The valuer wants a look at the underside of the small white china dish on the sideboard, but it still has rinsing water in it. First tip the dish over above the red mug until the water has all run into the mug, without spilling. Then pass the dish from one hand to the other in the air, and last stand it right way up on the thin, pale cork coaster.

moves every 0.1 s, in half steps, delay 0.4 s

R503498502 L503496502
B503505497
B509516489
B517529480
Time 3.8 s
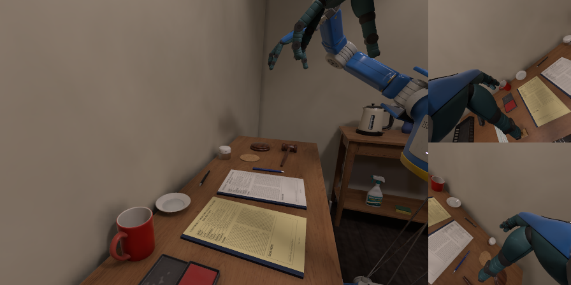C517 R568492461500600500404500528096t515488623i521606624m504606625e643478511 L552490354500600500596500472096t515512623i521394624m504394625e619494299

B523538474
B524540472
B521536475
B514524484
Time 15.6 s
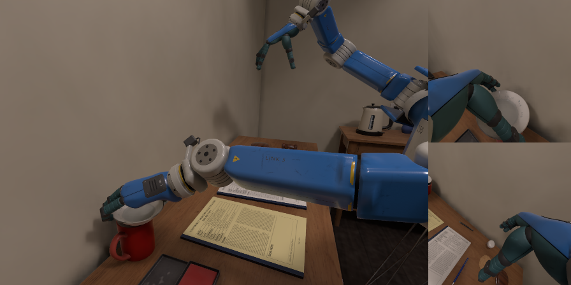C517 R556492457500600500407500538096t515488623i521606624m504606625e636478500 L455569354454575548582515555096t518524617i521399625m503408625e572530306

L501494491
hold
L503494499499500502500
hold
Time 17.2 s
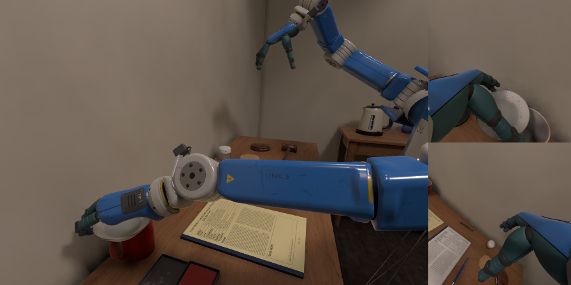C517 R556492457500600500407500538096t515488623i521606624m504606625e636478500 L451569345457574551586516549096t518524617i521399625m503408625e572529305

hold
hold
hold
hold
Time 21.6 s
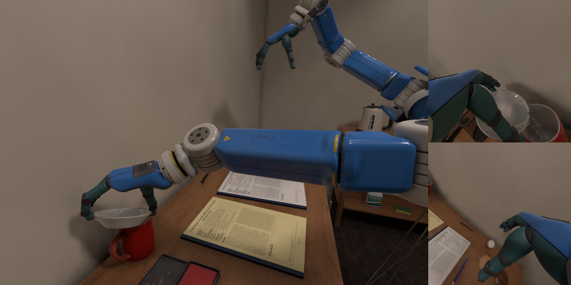C517 R556492457500600500407500538096t515488623i521606624m504606625e636478500 L451565347454589509583539540096t518524617i521399625m503409625e568524312

L505492507484500500500
L506492510481500501500
L505492512478500501500
L504494514477500503500
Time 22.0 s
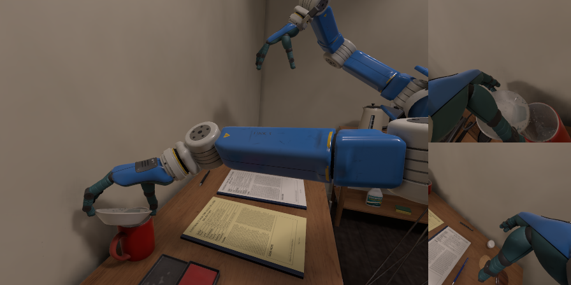C517 R556492457500600500407500538096t515488623i521606624m504606625e636478500 L451564348454589501583543536096t518524617i521399625m503409625e567524314

L504494516474500501500
L505490519471500502500
L505486519468500503500
L508488523464500502500
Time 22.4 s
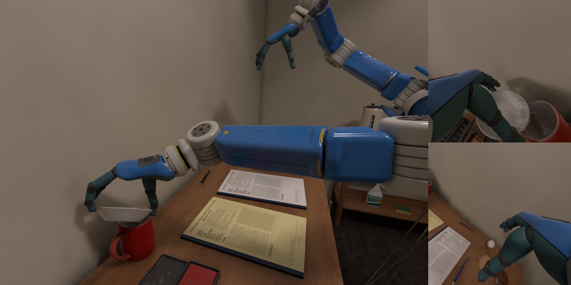C517 R556492457500600500407500538096t515488623i521606624m504606625e636478500 L452564349454588490583547530096t518524617i521399625m503409625e566523317

L512486523460500502500e488492537
L518486524458500501500
L520486521458500501500
L519490523460500502500
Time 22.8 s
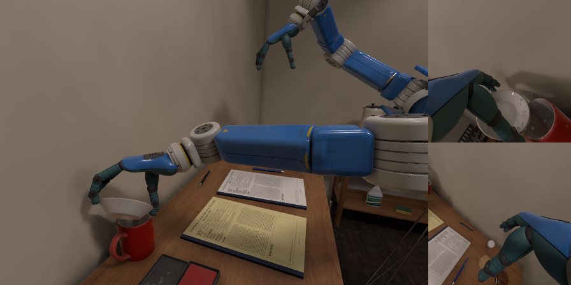C517 R556492457500600500407500538096t515488623i521606624m504606625e636478500 L452563351452584473582553520096t518524617i521399625m503409625e564523321

L514490520459500504500
L510492522457500503500
L506494522458500501500
L505496524462500501500
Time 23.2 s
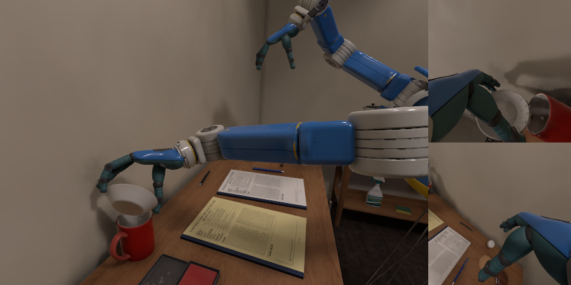C517 R556492457500600500407500538096t515488623i521606624m504606625e636478500 L454561355452572451582558505096t518524617i521399625m503409625e563522327

L505496519469500501500
L505496512483500502500
hold
hold
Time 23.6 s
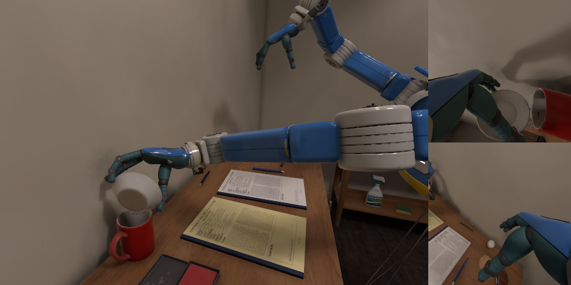C517 R556492457500600500407500538096t515488623i521606624m504606625e636478500 L456559358450555433581558488096t518524617i521399625m503409625e561524334

L504496500500500500500
hold
hold
hold
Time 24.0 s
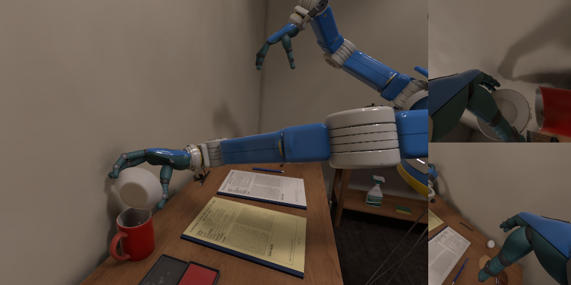C517 R556492457500600500407500538096t515488623i521606624m504606625e636478500 L456559360450544425580556480096t518524617i521399625m503410625e561525338

hold
L503496499
hold
hold
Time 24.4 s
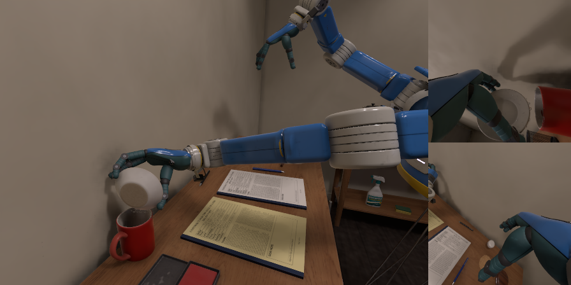C517 R556492457500600500407500538096t515488623i521606624m504606625e636478500 L456559360450544425580556480096t518524617i521399625m503410625e561525338

hold
Rt500511501i500489501m500488500 L502494497505500499500
L502492492513500498500
Rt500513501i500487500m500488500 L504490486522498499500
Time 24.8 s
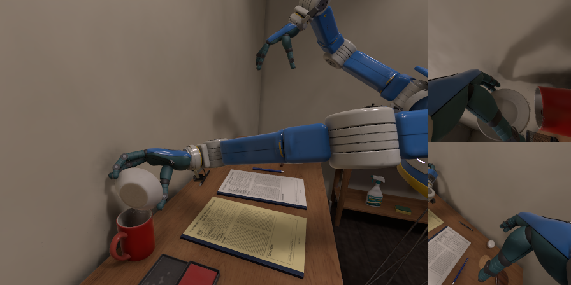C517 R556492457500600500407500538096t515488623i521606624m504606625e636478500 L456559360450544425580556480096t518524617i521399625m503410625e561525338

R503498499t500512500i500489500m500488500 L505490480530496496500e503488479
R501506494500496504500t500512500i500488500m500488500 L503490474537496496500e504484472
R498518487498492511500t500511500i500488500m500488500 L502490473540496495500
R493530480497488517500t500503500i500498500m500499500 L504492472540496495500
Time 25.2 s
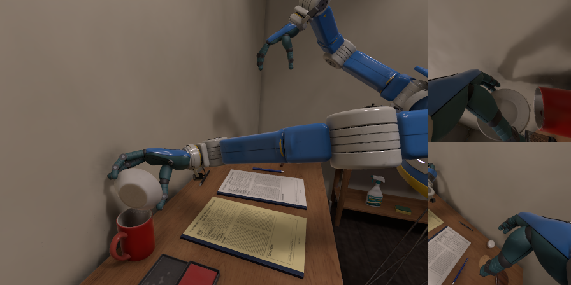C517 R556492457500600500407500538085t515497624i521596626m504597625e636478500 L456559360450548427581556482096t518524617i521399625m503410625e561525337

R490538473497484521500t501516498i500491499m500495499 L505490475540498495500
R487548467496480528500t500503500i500497500m500495500 L512490484539502492500
R486554464495476529500t500502500m500495500 L519488495538506490500
R485556462494476531500t500509499i500493500m500496500 L534486513533514487500
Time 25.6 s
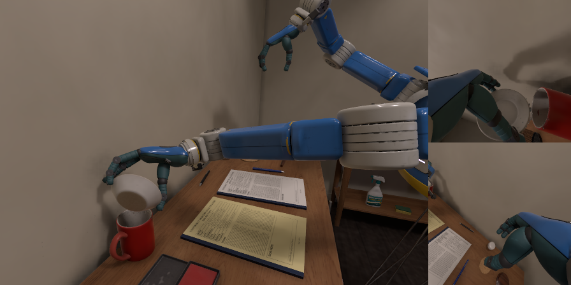C517 R555494456497600500406498535056t515511625i521581625m504582625e636479501 L456559355454565439582557497096t518524617i521399625m503410625e562522331

R485556462494476531500t500499500i500501500m500499500 L547486531529520486500
R485558462494476531500i500502500 L555486545527526485500e519482455
R485558462495476529500m500501500 L557486549525528484500e522478457
R484558463495476532500 L556484551522530485500
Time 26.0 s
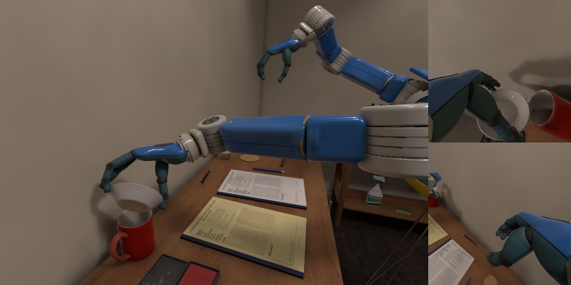C517 R551504450481598496404482523044t515518624i521577625m504577625e637487507 L457559353457581460585551511096t518524617i521399625m503410625e564520322

R484558463495476532500 L555486552522530485500
R482560462494476531500 L557488553523530483500
R482560462494476531500 L557488553523530483500
R482558462494476531500 L556488551522530485500
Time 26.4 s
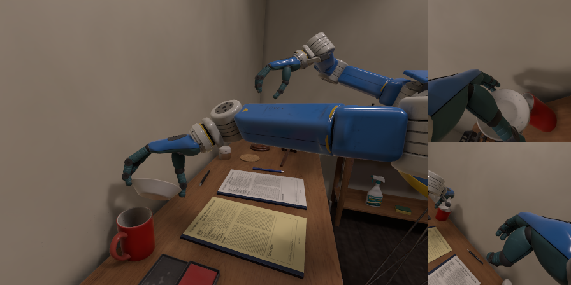C517 R546515441462592488408463508044t515518624i521576625m504576625e637497512 L467557361461591483591540506096t518524617i521399625m503410625e569516311

R484556463496476530500 L553486552524530486500
R485552466496478528500e492604493 L551488548521528487500
R487546467497480526500e494658474 L545488542519524488500
R485540470495482525500e503698451 L542490540519522488500
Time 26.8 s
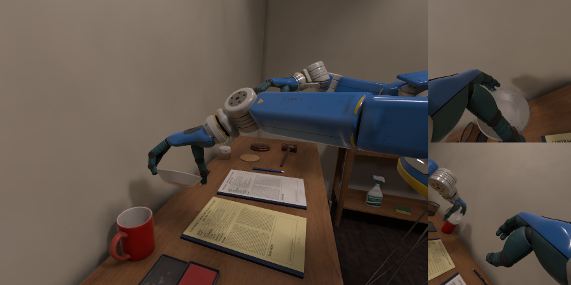C517 R542527433446581477417444495045t515517624i521577625m504577625e636512514 L478556372470595505595530492096t518524617i521399625m503410625e573514305

R479542476496482528500e514698432 L546492545520524486500
R473542475495480529500e516652428 L552490551522528485500
R470540471495478532500e510598439 L555488552522530485500
R468536468495476532500e497556452 L553488552522530485500
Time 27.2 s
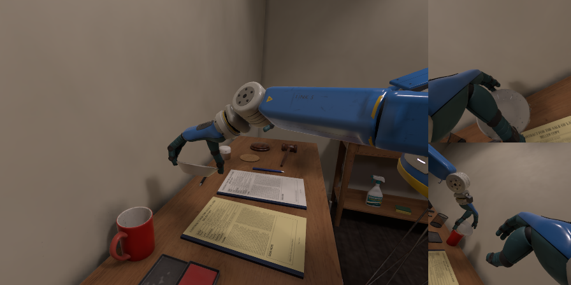C517 R538538425436569466431429485045t515517624i521577625m504577625e634534513 L488554382481595523594524478096t518524617i521399625m503410625e575513301

R469528470495478529500e486526464 L549492547521526487500
R470520476495480525500 L541492542519522488500
R479514484496486519500 L534492533515518490500
R488506489496490514500 L527492525511514493500
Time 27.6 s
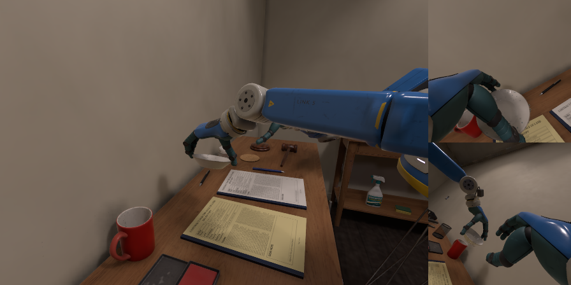C517 R532546419430555455448417479045t515517624i521577625m504577625e636565500 L498553392496592539591519464096t518524617i521399625m503410625e576514300

L517494514
hold
R503496502
hold
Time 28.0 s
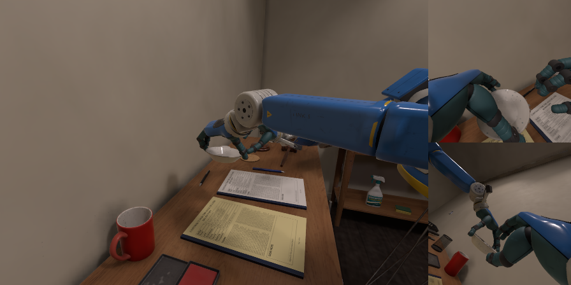C517 R526551413429542444467409475045t515517624i521577625m504577625e633568494 L506552401511586550586517452096t518524617i521399625m503410625e575517301

hold
hold
hold
R506492501
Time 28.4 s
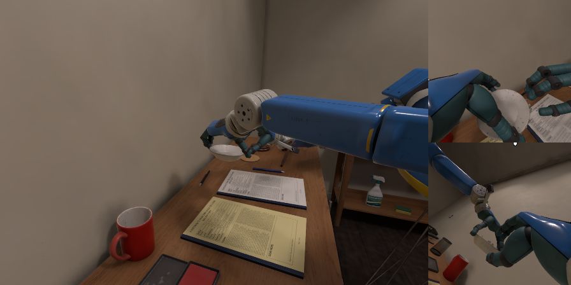C517 R525551412429539442470408475045t515517624i521577625m504577625e633568493 L508551403514584552585517450096t518524617i521399625m503410625e575518301

hold
hold
hold
R498500496501500503500t500508500i500493500m500493500
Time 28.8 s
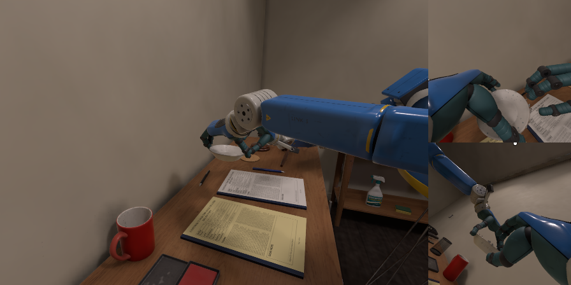C517 R525551413429539442470408475045t515517624i521577625m504577625e633568493 L508551403514584552585517450096t518524617i521399625m503410625e575518301

R492506491502500508500t500513500i500488500m500488500
R484510484501500510500t500512500i500488500m500488500e483504477
R479512481501500510500t500511500i500487500m500488500e479502472
R478510483t500509500i500494500m500495500e478498474
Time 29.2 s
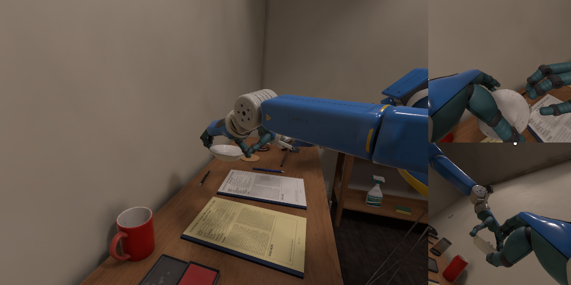C517 R525551413429539442470408475045t515517624i521577625m504577625e633568494 L508551403514584552585517450096t518524617i521399625m503410625e575518301

R483508486t500503500i500494500m500495500e482498478
R492502491t500501500i500498500m500499500e489496487
Rt500504498i500495498m500497499e494498494
Rt500502500i500499500m500498500
